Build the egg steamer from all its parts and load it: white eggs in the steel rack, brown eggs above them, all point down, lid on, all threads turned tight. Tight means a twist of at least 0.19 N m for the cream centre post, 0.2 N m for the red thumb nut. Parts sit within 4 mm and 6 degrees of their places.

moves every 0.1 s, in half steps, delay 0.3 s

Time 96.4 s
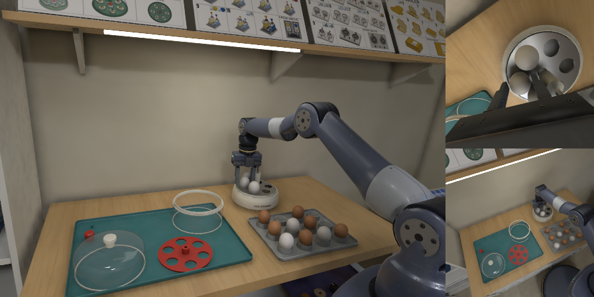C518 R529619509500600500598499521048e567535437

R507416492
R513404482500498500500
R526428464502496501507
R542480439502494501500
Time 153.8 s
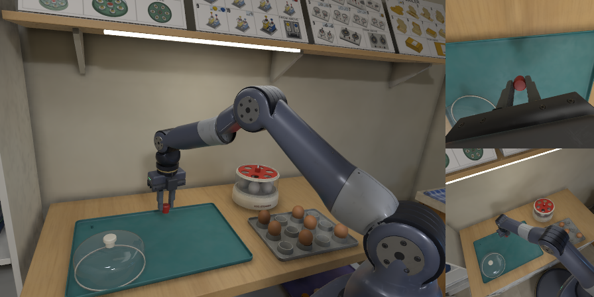C518 R464621455496600506582500558026e523524403

hold
hold
hold
hold
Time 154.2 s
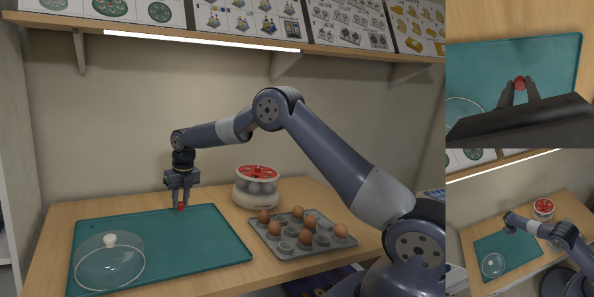C518 R472621459496600506582500557026e534525407

R522474513500498500500
R545450531500496500500
R569442549500494500500
R586446564500492500500
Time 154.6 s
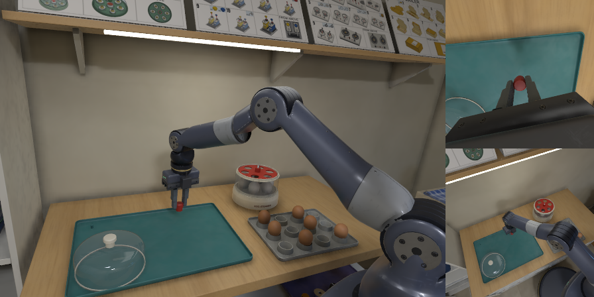C518 R472620459496600506582500557026e534525407

R594452569500492500500
R596456570500490500500
R598456571500490500500
R594458569500492500500
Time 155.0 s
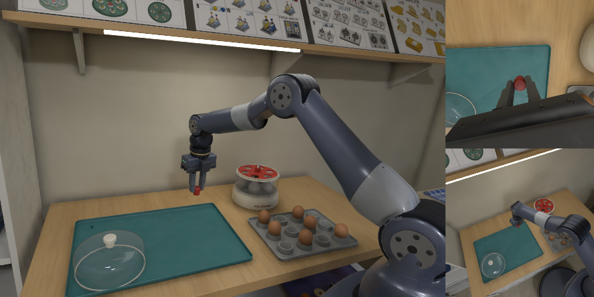C518 R487609471496600506579500561026e543517410

R595456571501492498500
R593456570501490498500
R594458569500490500500
R596458570500492500500
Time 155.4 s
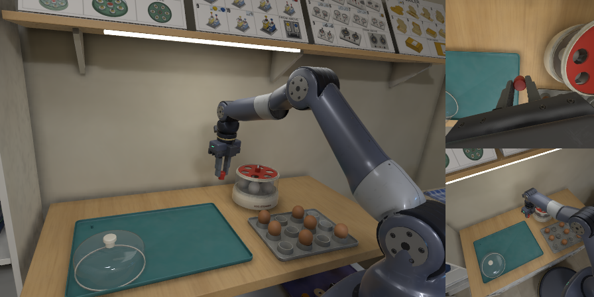C518 R508599486495600505575501567026e554513416

R591462567500492500500
R587466562501492498500
R570480550501494498500
R551492536500496500500
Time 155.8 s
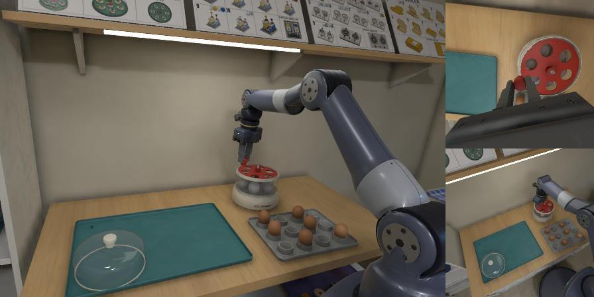C518 R528590502495600504570501572026e565514422

R529498522
hold
hold
hold
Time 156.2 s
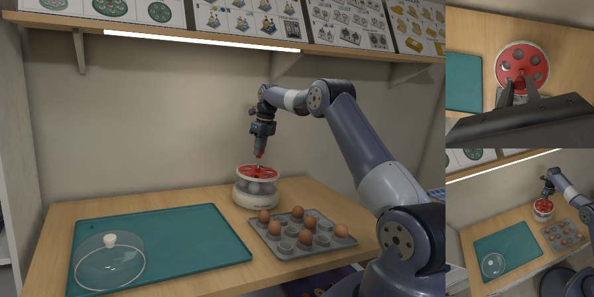C518 R542587512495600504567501575026e571519429

hold
hold
hold
R499498497
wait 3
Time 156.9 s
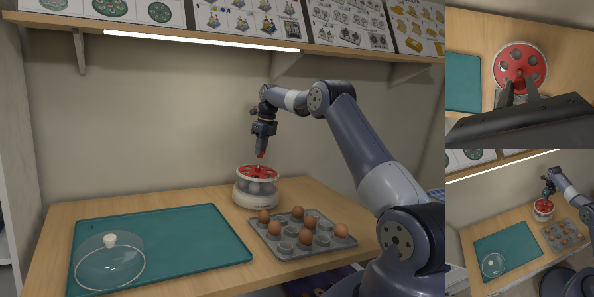C518 R542587512495600504567500575026e572520430

R499510497
R499522497
R499528497
R501528498
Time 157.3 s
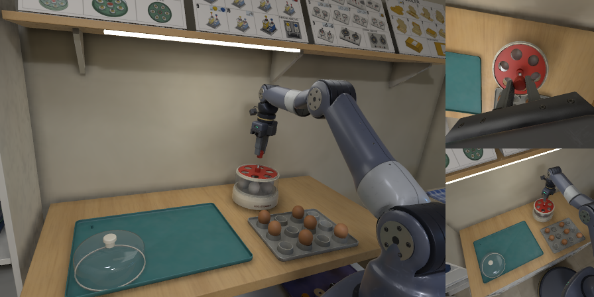C518 R542587512495600504567500575026e572520429

R501522498502498501500
R501514498
R501510498500500500500
R501510498
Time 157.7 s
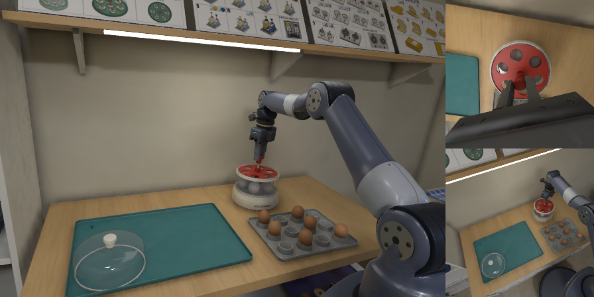C518 R542593512495600504566500575026e571521430

R501508498
R501506498
R501504498
hold
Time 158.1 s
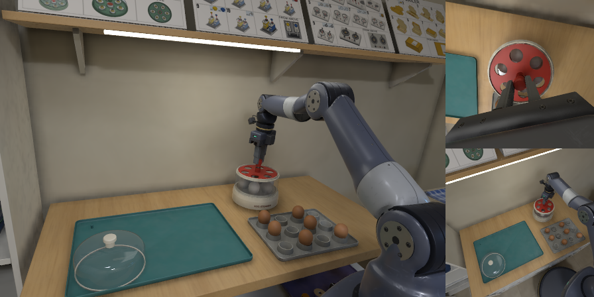C518 R542596512495600504566500575026e571521430

hold
R501502498500516500500
R501502498500532500500
R501502498500536500500
R501502498500536500500
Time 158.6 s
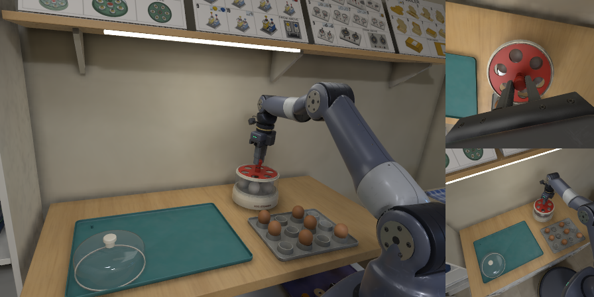C518 R542597512495600504566500575026e571521430

R501502498500538500500
R501502498500536500500
R499502497500522500500
hold
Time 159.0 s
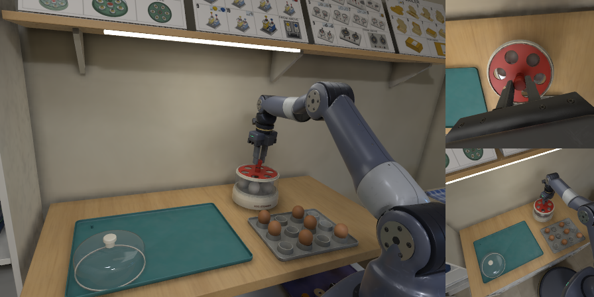C518 R542597512496600506582500557026e571521430

R499502497500502500500
hold
R501502498500500500512
hold
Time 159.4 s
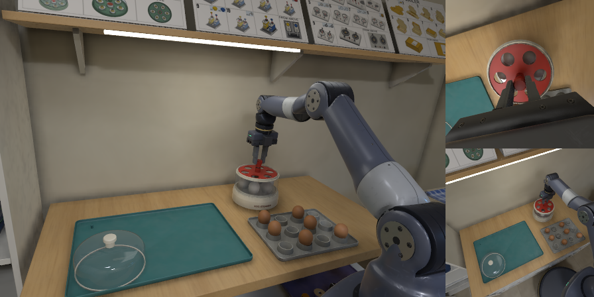C518 R542597512497600506591500542026e571521430

hold
hold
R501498498500494500500
R501498498500464500500
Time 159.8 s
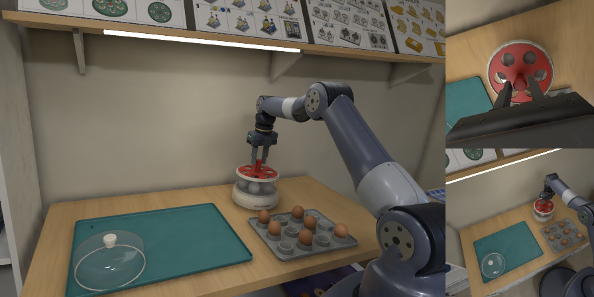C518 R542597512497600506591500542038e571521430

R501500498498428499500
R502500497499406497500
R502500497499398497500
R501498498499394497500
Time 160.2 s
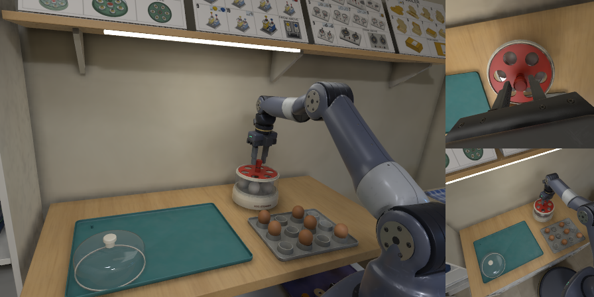C518 R542597512496600505581500558038e571521430

R501500498499394497500
R501500498499394497500
R501500498502394497500
R499502497502396497500
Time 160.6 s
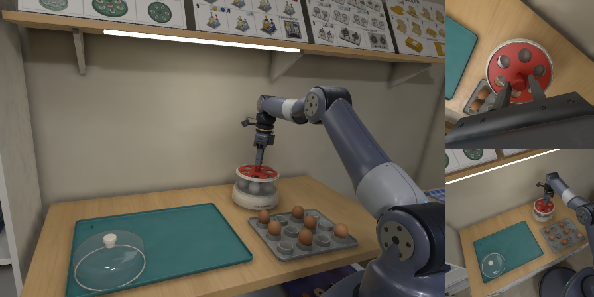C518 R542597512496600501519500598038e571524432

R499500497502398497500
R502500497502396497500
R502498497503396499500
R501498498503406499500
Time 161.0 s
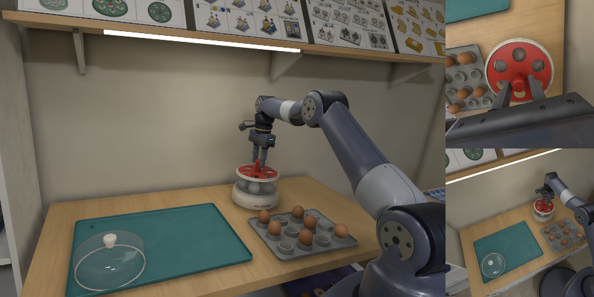C518 R542598512498600499443500582038e570527433

R503500499503420499500
R501500498501452498500
R501498498500484500500
hold
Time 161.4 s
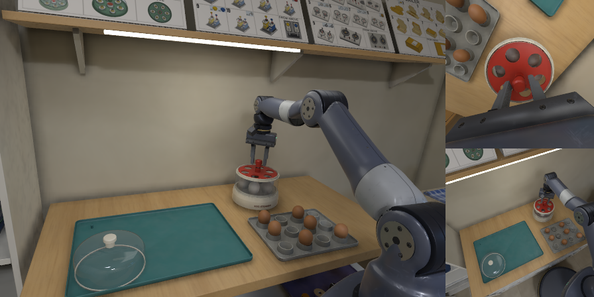C518 R542598512500600499403500523038e569526433

hold
R503498499502502501462
R503498499502510501500
R501498498500546500500
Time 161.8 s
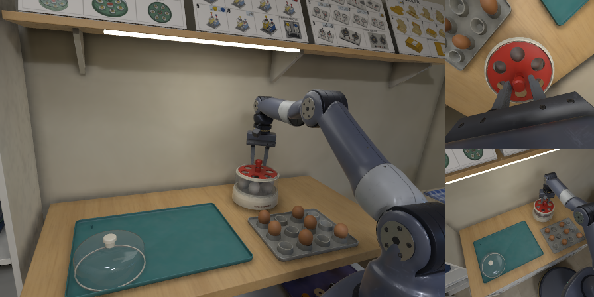C518 R542598512500600499400500509038e569526433

R499498497500584500500
R499498497500602500500
R499498497500606500500
R499498497500606500500
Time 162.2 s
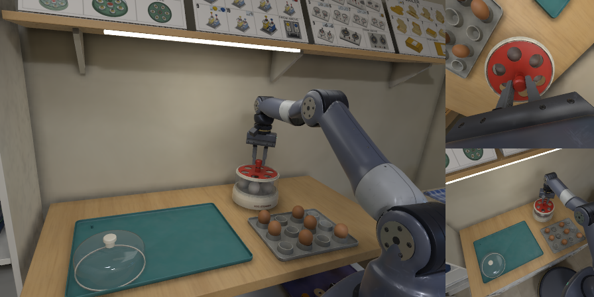C518 R542598512500600500405500533026e569526433

R499498497499608502500
R499498497499606502500
R498498499499608502500
R498498499499608502500
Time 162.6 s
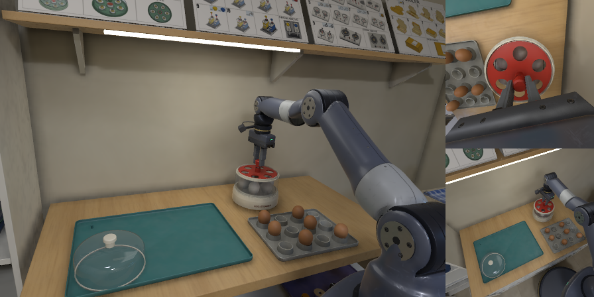C518 R542598512500600500457500590026e569526433

R498498499501606503500
R498498499501606503500
R498498499499608502500
R498498499501608503500
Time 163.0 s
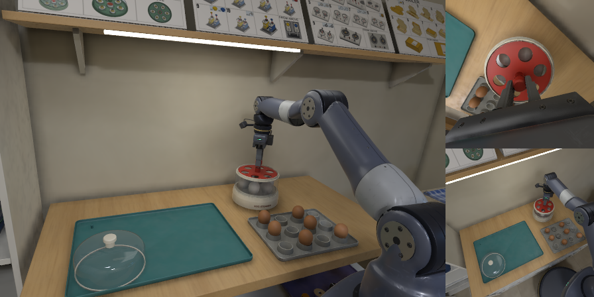C518 R542598512501600500536500593026e569526433

R498498499501606503500
R498498499501606503500
R498498499501608503500
R498498499501608503500
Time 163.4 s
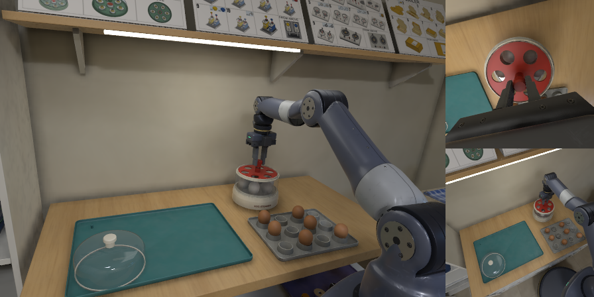C518 R542598512501600500592499539026e569526433

R500498500501606503500
R500498500501606503500
R500498500502606501500
R500498500502606501500
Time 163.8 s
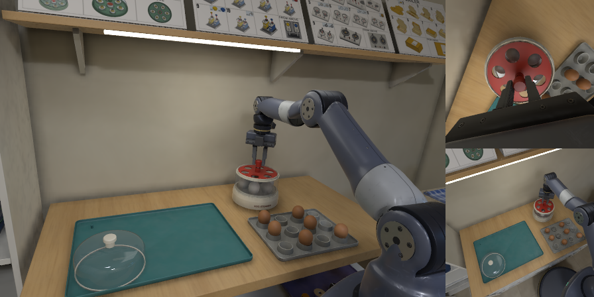C518 R542598512501600499592499460026e569527433

R500498500502608501500
R500498500502608501500
R500498500502606501500
R501498498502606501500
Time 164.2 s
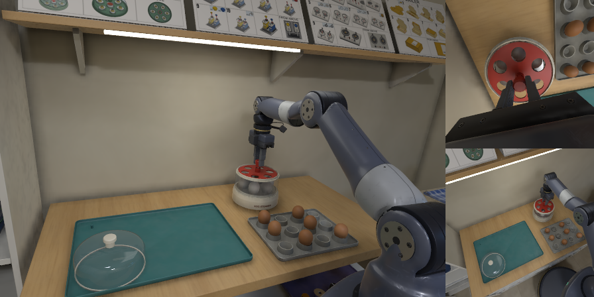C518 R542598512501600499535499406026e569527433

R501498498502610501500
R501498498503608499500
R501498498503598499500
R501498498502564501500
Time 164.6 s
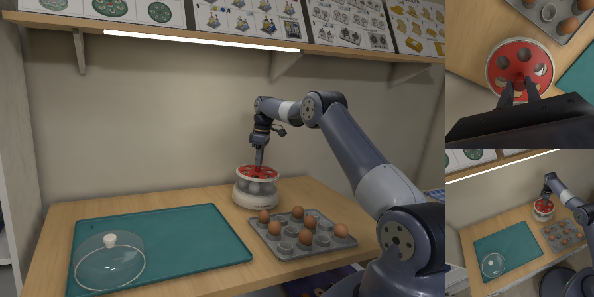C518 R542598512500600499456499410026e569527433

R499498497500524500511
R499498497501504498500
hold
hold
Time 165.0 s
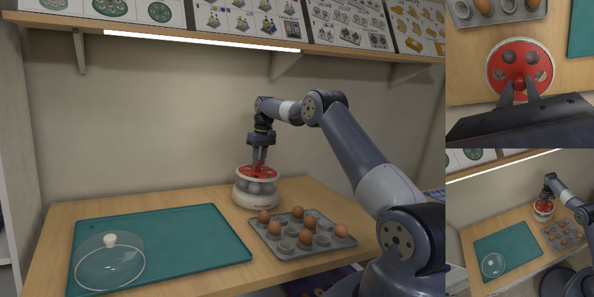C518 R542598512500600499414499448027e570526433

R503498499500492500500
R503498499500450500500
R501498498500404500500
R501498498500384500500
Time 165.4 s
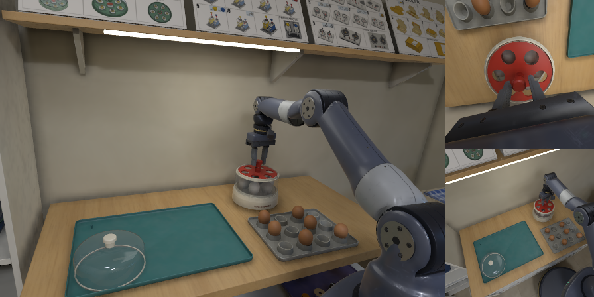C518 R542598512500600500414500448037e569526433

R501498498500382500500
R501500498500380500500
R501500498500378500500
R501498498500378500500
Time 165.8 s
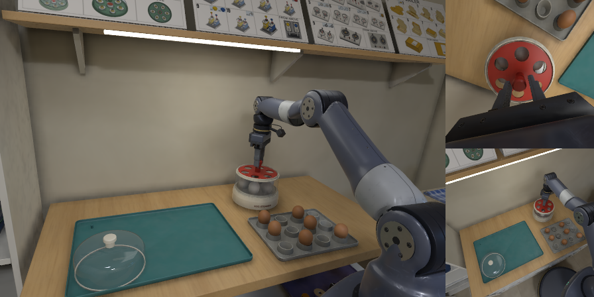C518 R542598512500600500467500406037e569526433

R501498498500380500500
R501498498500382500500
R501498498500378500500
R501498498500380500500
